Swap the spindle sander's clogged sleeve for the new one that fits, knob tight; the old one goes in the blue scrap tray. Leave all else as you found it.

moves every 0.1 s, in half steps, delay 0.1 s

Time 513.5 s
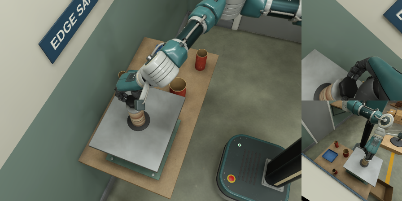C560 R472670347500600500402500519042t515517624i524574625m506574625r490540561l479540555e551621408

R502498499500400500500
R502498499500404500500r500501497l500501498
R502498499500410500500
R502500499499412498500
R502500499499412498500r500501498l500501498
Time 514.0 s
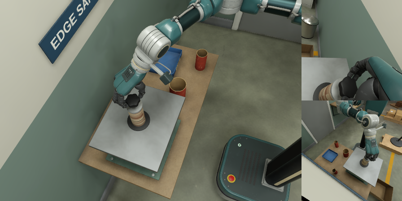C560 R472670347500600501421501438042t516517624i524574625m506574625r490541558l478541553e553629416

R501500497499416498500e486524460
R503500496498444501500
R504500498498478501500t500517497r500502499
hold
hold
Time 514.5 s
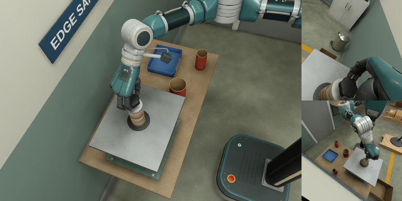C560 R472670347499600500452500412042t516517624i524574626m506574625r490543556l478542551e552633411

R508480480500512500500
R515464459500524500500
R523480427500528500500
R527516405500528500500e488486472
R528546398500526500500e487490462
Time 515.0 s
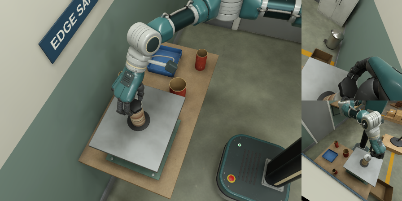C560 R476668334500600500437500423042t515517624i524573625m506574625r490543556l478542551e551629409

R526560407501526502500
R521582428500524500500
R514596450500524500500e495534469
R509604473500520500500e496548475
R507596487499516503500e502568486
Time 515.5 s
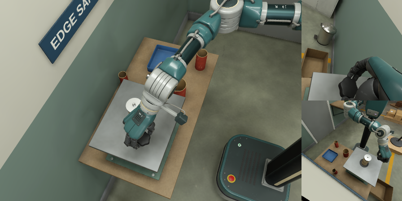C560 R481690317500600500422500438042t515517624i524573625m506574625r490543556l478542551e549634400

R504574498500510500500e507572492
R503546501500506500500
R503530501
R503522501t502518497m499492498
R502512499
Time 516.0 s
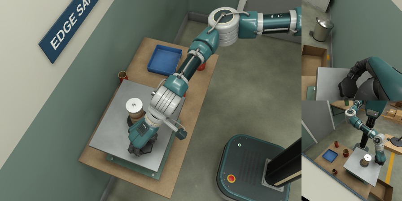C560 R481703317500600500418500442042t515517624i524573625m506574625r490543556l478542551e550645399

R502504499
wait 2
Rt501509499i500496499m500496499
R502500499t500501500i500500501m500499500
Rt500499500i500501500m500501500
Rt500499500i500502500m500502500
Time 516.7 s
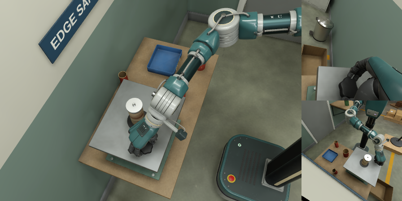C560 R481703317500600500418500442044t515516624i524574626m505574626r490543556l478542551e550646399

Rt500498500i500502500m500503500
R504496498t500498500i500503500m500503500
R504486498t500492500i500509500m500509500r500498504l500499503
R502472499t500489500i500513500m500512500r500499503
R502450499t500492500m501510500r500498507l501498506
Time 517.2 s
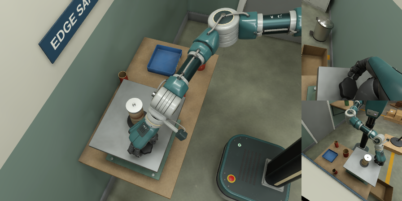C560 R481701317500600500419500442056t515510624i524581626m506581626r490542557l478541552e550644399

R502428499r500499504l500499503
R502406499l500500503
R501394502r500500502l500500502e496440505
R498390514
R494398532r500500502
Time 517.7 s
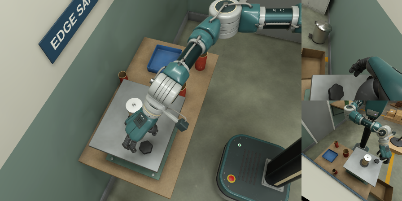C560 R481680318500600500418500442070t515504624i524589626m506589626r490541563l478540557e549631401

R486432564r500500502l501500501e510460537
R477466591e517478554
R472492607r500500502e520500560
R473508604l500499501
R479534576
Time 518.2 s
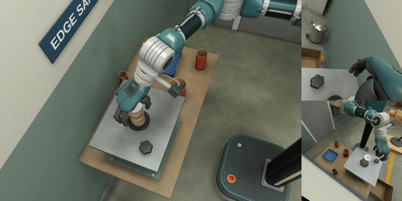C560 R475668338500600500419500442070t515504624i524589626m506589626r490541566l479540559e553627414

R487556545
R496556518
R498540505
R501518497
R503506496
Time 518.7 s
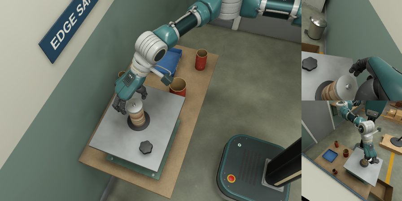C560 R472679348500600500419500442070t515504624i524589626m506589626r490541566l479539560e554634417

hold
hold
Rt500503500i500499500m500497500
Rt500505500i500497500m500495500
R503500496
Rt500505500i500497500m500495500
